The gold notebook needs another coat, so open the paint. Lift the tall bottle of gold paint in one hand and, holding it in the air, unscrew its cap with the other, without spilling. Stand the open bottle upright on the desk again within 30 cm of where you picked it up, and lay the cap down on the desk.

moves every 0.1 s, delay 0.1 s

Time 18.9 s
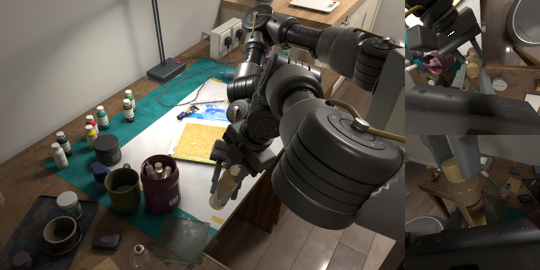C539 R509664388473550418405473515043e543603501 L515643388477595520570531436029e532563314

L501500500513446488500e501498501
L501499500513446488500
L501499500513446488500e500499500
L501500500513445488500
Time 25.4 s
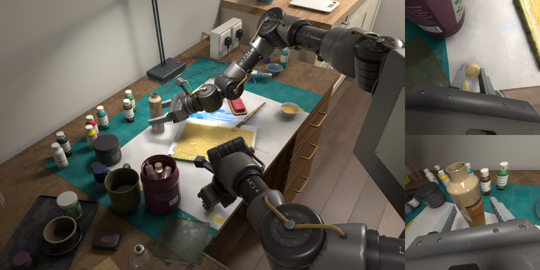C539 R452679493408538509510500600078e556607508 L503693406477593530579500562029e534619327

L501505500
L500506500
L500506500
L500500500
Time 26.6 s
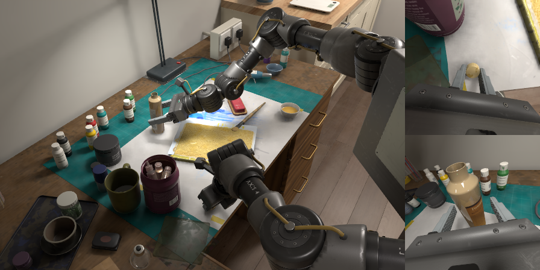C539 R452679493408538509510500600078e556607508 L503694406477593530579500562036e534620327

hold
hold
hold
R501498500 L501498500
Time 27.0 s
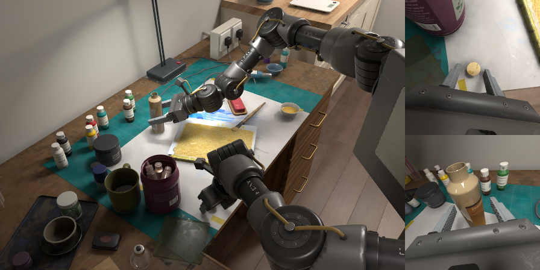C539 R452679493408538509510500600078e556607508 L503695406477593530579500562052e534620327

R505491499500500497500 L502490498
R511482499499500494500 L504481495
R517472498499500492500 L506470492
R522465497499500490500 L508463490
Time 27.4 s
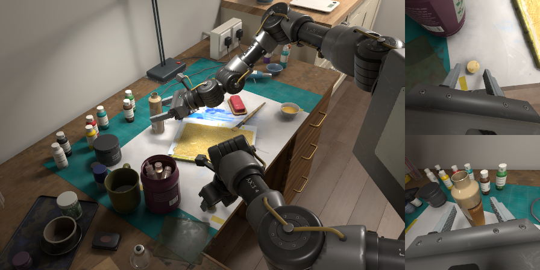C539 R456673493411544509510500600078e563602512 L504688404477593530579500562052e532617324

R524462497499500488500 L508460490e490471488
R524460498499500487500 L508460490e489461488
R524461498499500487500 L507467491e491460490
R523463498499500488500 L505475492e495470494
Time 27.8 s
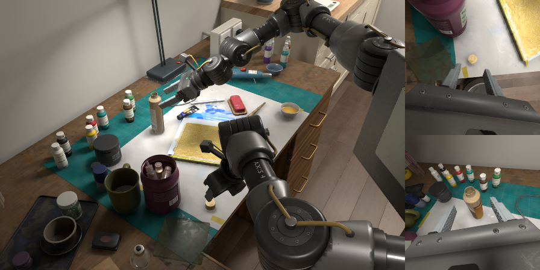C539 R466658492419558508510500600078e575596516 L507672400477593530579500562052e528604319

R520468498499500490500 L503485496e498483498
R515476499499500492500 L501494498e499493498
R508487499
hold
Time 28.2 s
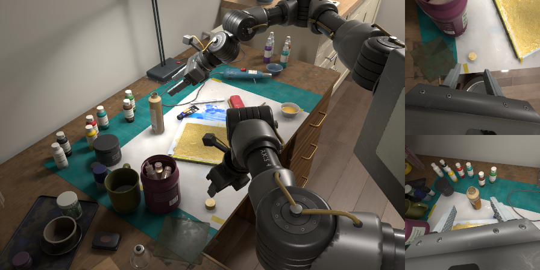C539 R472647491425566507510500600078e579594517 L508668399477593530579500562052e528600319

R500500500500500499500
hold
hold
hold
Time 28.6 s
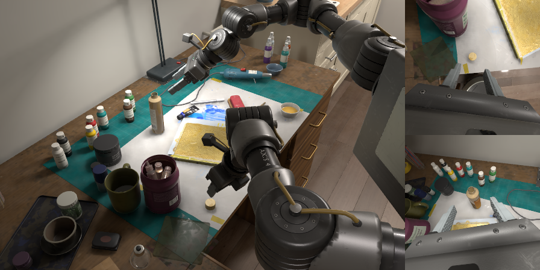C539 R472647491426567507510500600078e578594517 L508669399477593530579500562052e528600319

hold
hold
hold
hold
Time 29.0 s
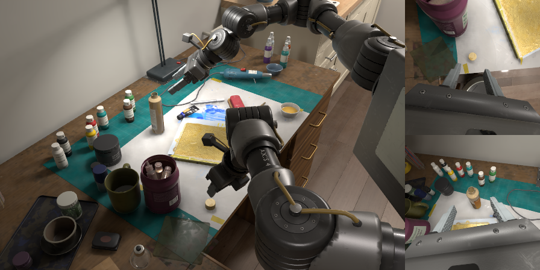C539 R472647491426567507510500600078e578594517 L508669399477593530579500562052e528600319

hold
hold
hold
hold
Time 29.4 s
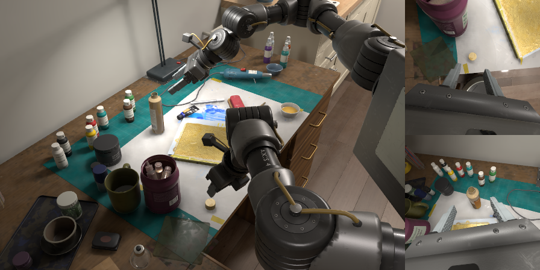C539 R472647491426567507510500600078e578594517 L508669399477593530579500562052e528600319

hold
hold
hold
hold
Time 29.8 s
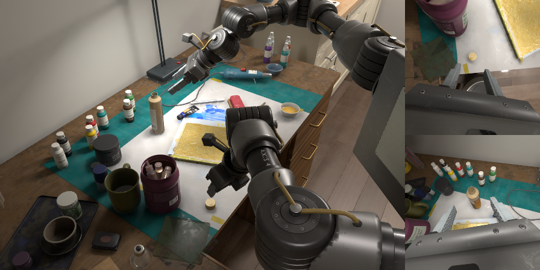C539 R472647491426567507510500600078e578594517 L508669399477593530579500562052e528600319

done
